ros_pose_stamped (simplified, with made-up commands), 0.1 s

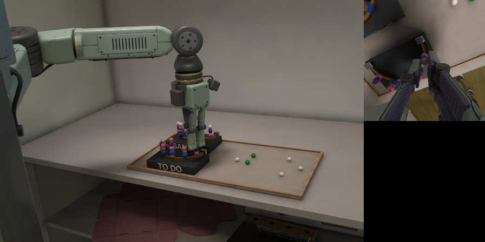R 717 -156 79, 1 0 -100, -62 -79 -1, 10. Base. Camera -147 -409 431, 90 29 -32, 28 -96 -8
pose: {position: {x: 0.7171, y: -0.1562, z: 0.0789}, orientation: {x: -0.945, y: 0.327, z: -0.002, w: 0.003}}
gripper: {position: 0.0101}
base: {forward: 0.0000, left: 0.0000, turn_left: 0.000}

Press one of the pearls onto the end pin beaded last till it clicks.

pose: {position: {x: 0.7172, y: -0.1562, z: 0.0794}, orientation: {x: -0.945, y: 0.327, z: -0.001, w: 0.001}}
gripper: {position: 0.0058}
base: {forward: -0.0001, left: 0.0000, turn_left: 0.000}
